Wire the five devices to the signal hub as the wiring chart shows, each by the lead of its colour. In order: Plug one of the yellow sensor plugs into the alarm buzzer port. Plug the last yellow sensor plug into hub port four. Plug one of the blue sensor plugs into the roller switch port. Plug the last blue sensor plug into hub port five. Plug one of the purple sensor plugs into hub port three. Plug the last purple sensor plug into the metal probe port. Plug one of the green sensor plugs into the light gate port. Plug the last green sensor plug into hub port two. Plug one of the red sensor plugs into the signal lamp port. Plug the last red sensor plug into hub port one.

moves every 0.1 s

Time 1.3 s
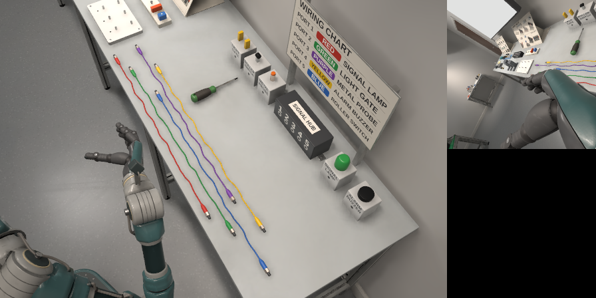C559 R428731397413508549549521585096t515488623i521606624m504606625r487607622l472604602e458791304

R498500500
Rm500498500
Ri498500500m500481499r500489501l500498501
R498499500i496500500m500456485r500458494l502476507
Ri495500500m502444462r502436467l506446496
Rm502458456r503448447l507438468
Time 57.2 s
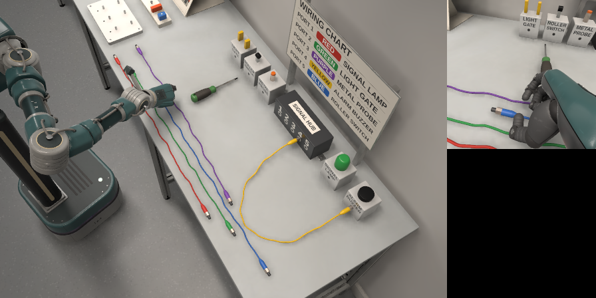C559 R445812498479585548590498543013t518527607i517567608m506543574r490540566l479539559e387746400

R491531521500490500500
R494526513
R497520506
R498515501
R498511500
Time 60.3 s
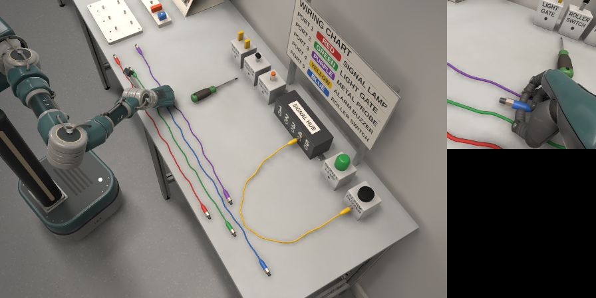C559 R444824502482592535587498549000t518535606i520558607m506543566r490540559l478541553e396748405

R498491500
R499480500
R501466499500501500500t502514492i502485492m500501498r500501498l500501498e488499493
R503461500500504500500t501510495i501489495
R510468501500510500500t501507496i501492496r500501499
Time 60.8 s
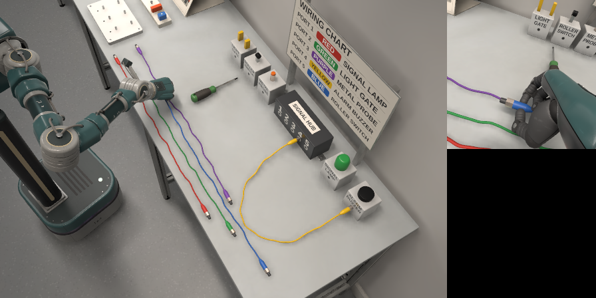C559 R445810502483592536589498546001t518535606i519558608m506544563r490542556l478542551e392748403

R517481502500515500500m500501499r500502499
R522491503500519500500
R522495503500520500500
R521496503500520500500
R521496503500520499500
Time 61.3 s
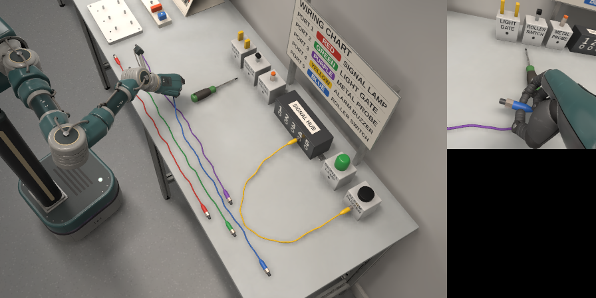C559 R456806503495592540599499515002t518534606i519557608m506545562r490544555l478542550e397750405

R521497503500520499500
R522497503500520499500
R522496503500520500500
R521495504500519500500
R520496504499519500500
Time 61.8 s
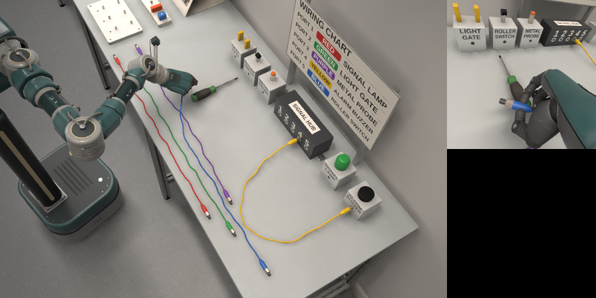C559 R468805504508591540598500481002t518534606i519557608m506545562r490544555l478542550e406752413

R520496504499520499500
R521496504500520499500t501509496i501491495
R521496503500520499500
R521496503500519500500t501508497i501492496
R521496504500519500500
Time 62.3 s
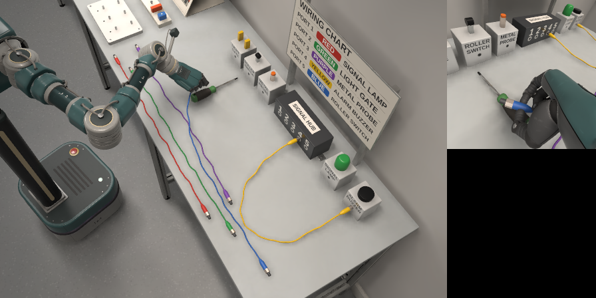C559 R480803506521591535586500448002t518534606i518557608m506545562r490544555l478542550e416754424

R521496504500520500500
R521496504499520500500t501508496
R521496504499520500500t501509496e518499529
R521496504500519499500t501508496
R519495504500518499500
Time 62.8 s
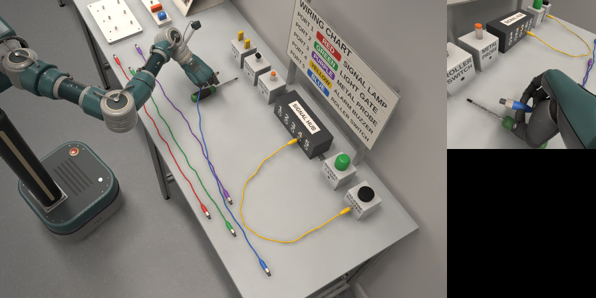C559 R492802508531591526563500423002t518534606i518557608m506545562r490544555l478542550e425755438

R516497503500516500500
R512497502500513500500
R508497501500509499500
R503498501
hold
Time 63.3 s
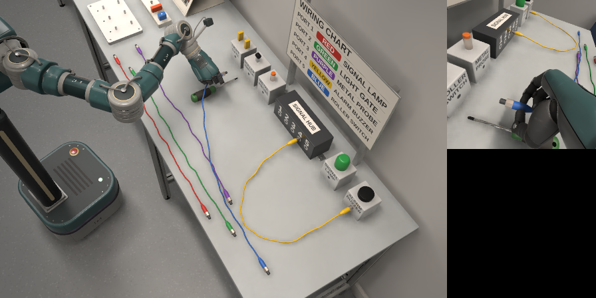C559 R498801508535591521550501413002t518534606i518557608m506545562r490544555l478542550e429755447

R499499500
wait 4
R498498499500501500500
hold
hold
hold
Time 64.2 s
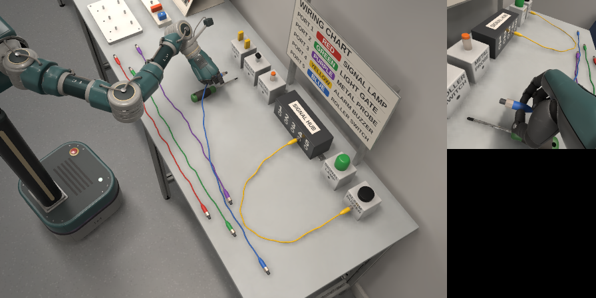C559 R498801508535591521549501413002t518534606i518557608m506545562r490544555l478542550e429755447

R505507504
R513515509500502500500
R522525515500503499500
R527530519500504499500
R527529518500504499500t501510496i502490495
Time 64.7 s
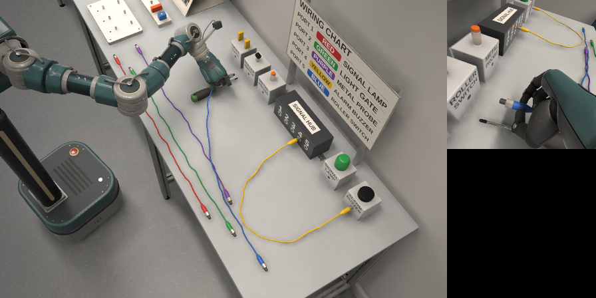C559 R506810513536591519546501411002t518534606i518557608m506545562r490544555l478542550e432759457

R524522516501503499500t501512495i502489494
R520511513t502513493i503487492
R516503510500501499500t502515492i503486491
R509499506t502516491i503485490
Rt502512494i503488494
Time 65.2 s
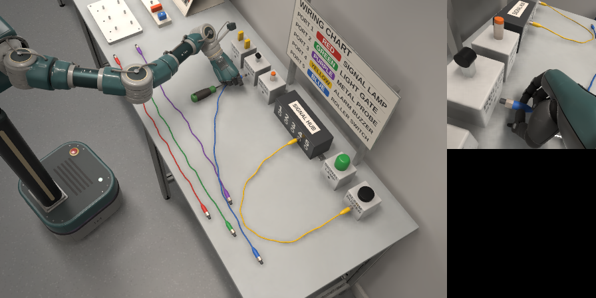C559 R516817519537591518543501410002t518534606i519557608m506545562r490544555l478542550e434763470

Rt501508496i501492496
hold
Rt502508496
hold
hold
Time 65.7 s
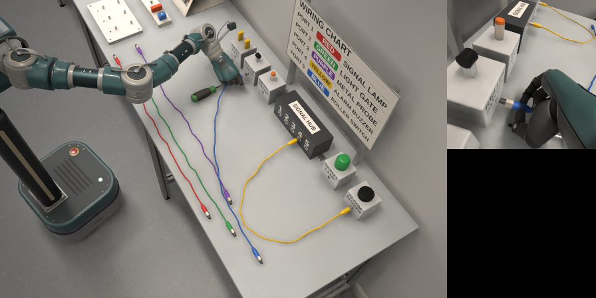C559 R516816519537591518543501410002t518534606i518557608m506545562r490544555l478542550e433763470

hold
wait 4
R500499500500499500500
R501500501
R502500502500499501500
R503500503
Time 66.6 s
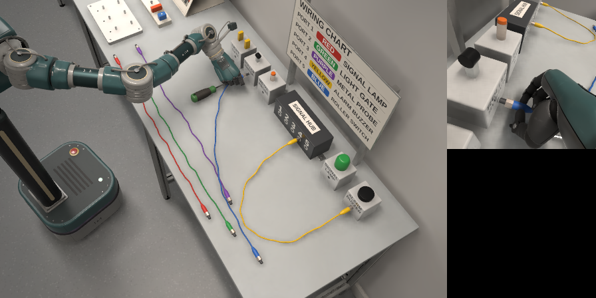C559 R517817520537591519544501410002t518534606i518557608m506545562r490544555l478542550e434763471

R504499503e500497509
R503498502
R501497502
R500499501t502510496i502491495
Rt502512495i502489494
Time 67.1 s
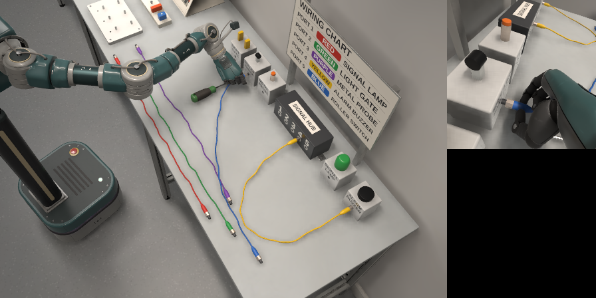C559 R518817520536591519544501410002t517534606i518557608m506545562r490544555l478542550e434762473

Rt503513493i503488492
Rt503515492i503486491
R501499503t504518490i504483489
R503499506
R505499508
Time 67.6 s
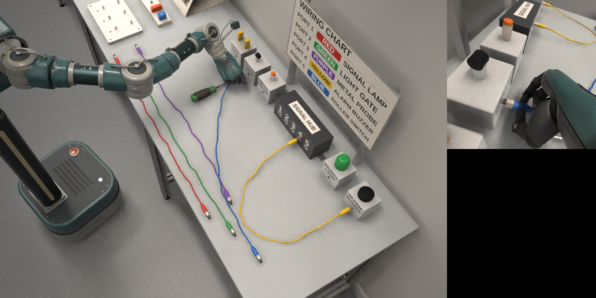C559 R519817521536591519544501410002t517534606i518557607m506545562r490544555l478542550e434762474

R506499510t504518490
R506500510
hold
Rt504517490
hold
hold
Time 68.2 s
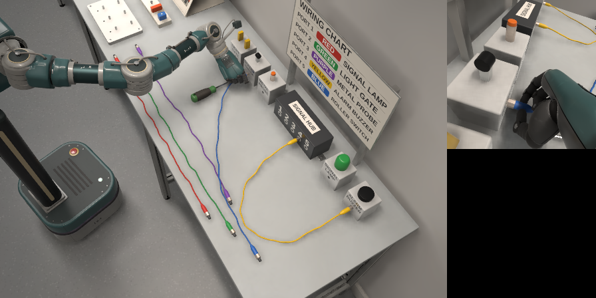C559 R521817522536591518543501410001t516535605i518558607m506545562r490544555l478542550e434763478

R499499501
R496499498
R496499498
hold
hold
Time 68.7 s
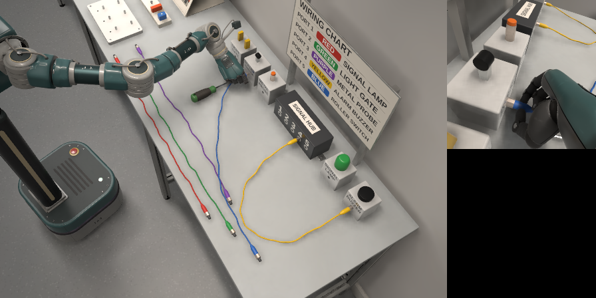C559 R520817522536591519544501410001t517535606i518557608m506545562r490544555l478542550e434762475

Rt502514493i503487493
Rt500505498i501495498
Rt500499500i500500501
R497499500t500498500i500501500
Rt500498499i500501499
Rt500498500i500501499
Rt500494500i499506499m500499502r500499501l500499501
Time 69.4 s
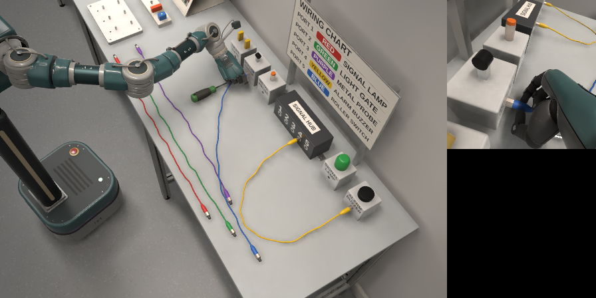C559 R520817522536591519544501410005t517532606i518560608m506545562r490544555l478542550e434762475

Rt500494501i499509499m500499506r500497503l500499503
Rt500496500r500498504l501498506
Ri499503500m500500506r500498507l501499504
Ri500499501m500500506r500499506
Rl501498503
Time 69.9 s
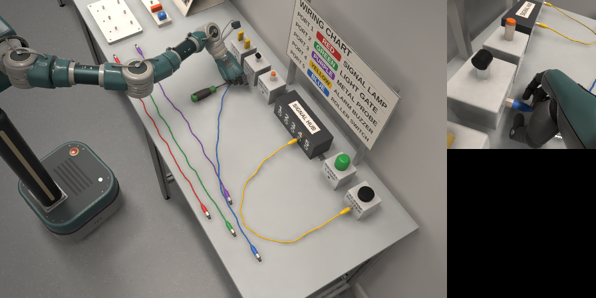C559 R520817521536591519544501410014t517527606i517568607m506544570r490540562l478540555e434762475

Rm500500504r500500502
Rr500500502
Rl500500501
Rl500501501
R496493499r500500501
R493483497l500501501
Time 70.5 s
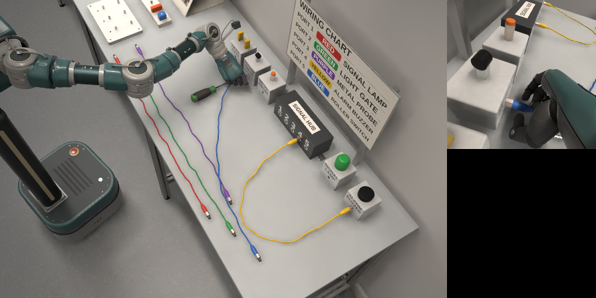C559 R519817521536591519544501410014t517527606i517567608m506544574r490540566l479539559e434762474

R489475490498498500500
R486474479495494502500
R486480471491490503500
R488490466489487504500
R489498465487485505500
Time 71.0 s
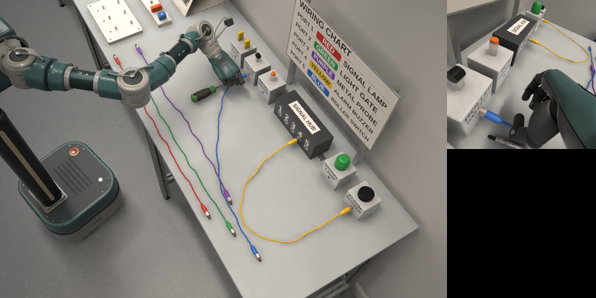C559 R514807510531594513555493417014t517527606i517567608m506544574r490540566l479539559e433758460

R490500464486485505500e493493468
R490499464486485505500
R489498464487485505500
R489499463487485505500
R489500463486485504500
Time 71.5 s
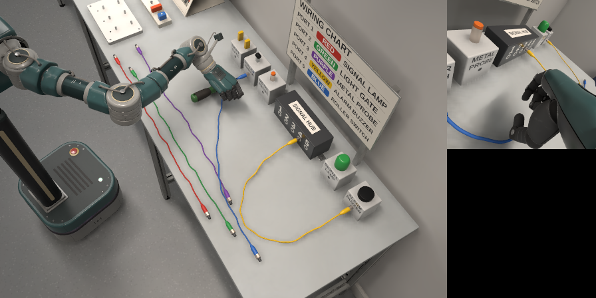C559 R509807491522597497576481438014t517527606i517567608m506544574r490540566l479539559e427755443

R489500464486485504500
R489500465487485505500
R489499464487485505500
R489500464487484504500
R488500464486485504500
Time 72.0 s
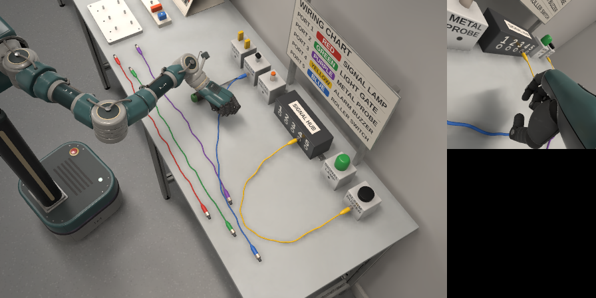C559 R504807472518596479591475466014t517527606i517567608m506544574r490540566l479539559e419754427

R488500464486485504500
R489499464487485505500
R489500464487485505500
R488500464487485505500
R488500464487485504500
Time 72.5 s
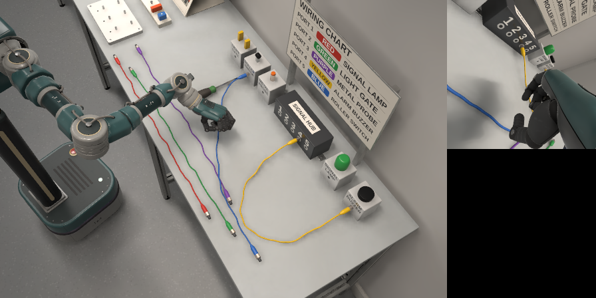C559 R499807453519590461598478497014t517527606i517567608m506544574r490540566l479539559e408753414

R488499464487485504500e475498477
R488500464487485504500e474500478
R488501464487484505500
R488501463487484505500
R488501464487485504500
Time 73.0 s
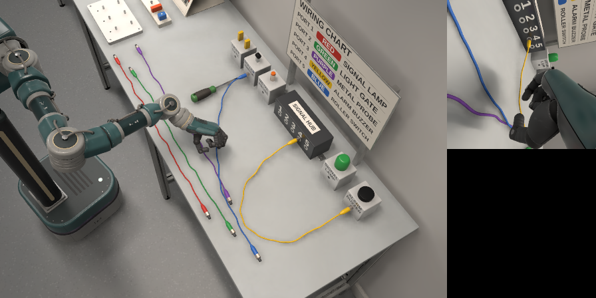C559 R494807436525582448596487525014t517527606i517567608m506544574r490540566l479539559e394751403

R489500467488486503500
R491500473490489503500
R493500480492492503500
R496500489495495502500
R498499495
